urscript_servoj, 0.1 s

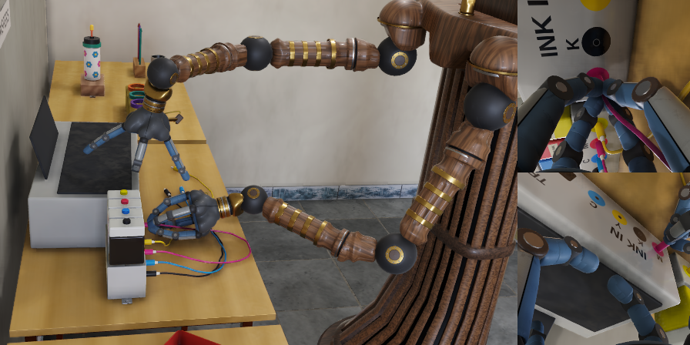R joints 19 87 -86 60 74 -85 -33, 919 -122 174, 22 -6 -97, 27 96 0, 21, tips 0 -21 162, 140 0 163, 0 20 161, -139 0 163. L joints 20 27 -61 89 -33 -46 103, 887 -13 49, 97 -9 -23, -23 -69 -69, 0, tips 0 9 179, 11 -1 178, -1 -11 179, -10 0 180. Torso joints 341. Base. Camera 1215 1593 959, -33 -85 -41, -94 32 9
servoj([0.3259, 1.5191, -1.4984, 1.0476, 1.2933, -1.4790, -0.5738]) # right
rq_move(227) # right
set_thumb([0.000, -0.021, 0.162]) # right
set_index([0.140, 0.000, 0.163]) # right
set_middle([0.000, 0.020, 0.161]) # right
set_ring([-0.139, 0.000, 0.163]) # right
servoj([0.3489, 0.4753, -1.0687, 1.5508, -0.5826, -0.7944, 1.7993]) # left
rq_move(255) # left
set_thumb([0.000, 0.009, 0.179]) # left
set_index([0.011, -0.001, 0.178]) # left
set_middle([-0.001, -0.011, 0.179]) # left
set_ring([-0.010, 0.000, 0.180]) # left
set_torso([0.341])
set_base([0.000, 0.000, 0.0000])

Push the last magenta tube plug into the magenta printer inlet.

servoj([0.3248, 1.5222, -1.4941, 1.0450, 1.2974, -1.4860, -0.5766]) # right
rq_move(221) # right
set_thumb([0.000, -0.023, 0.163]) # right
set_index([0.145, 0.000, 0.159]) # right
set_middle([0.000, 0.023, 0.163]) # right
set_ring([-0.146, 0.000, 0.157]) # right
servoj([0.3404, 0.4863, -1.0627, 1.5318, -0.5716, -0.7915, 1.8007]) # left
set_thumb([0.000, -0.003, 0.172]) # left
set_index([-0.006, 0.000, 0.168]) # left
set_middle([0.000, 0.008, 0.167]) # left
set_ring([0.011, 0.000, 0.167]) # left
